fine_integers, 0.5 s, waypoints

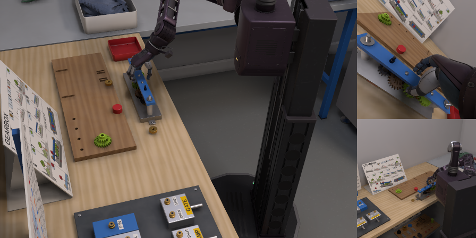R 458 -85 91, 0 0 -100, 96 29 0, 42, tips 13 12 105, 20 66 106, 6 66 106, -8 33 56, -18 33 50. Base. Camera 362 1374 1131, -3 -76 -65, -100 1 3
45762,-8491,9070,-18727,-25224,38,4195,1306,1151,10479,2019,6602,10557,562,6610,10566,-820,3340,5569,-1763,3282,5007,0,0,0

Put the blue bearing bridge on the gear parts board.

45772,-8456,8592,-18704,-25193,-94,1481,1256,1971,10481,2020,5621,10559,537,5695,10567,-824,3349,5574,-1742,3272,5006,-20,7,-3
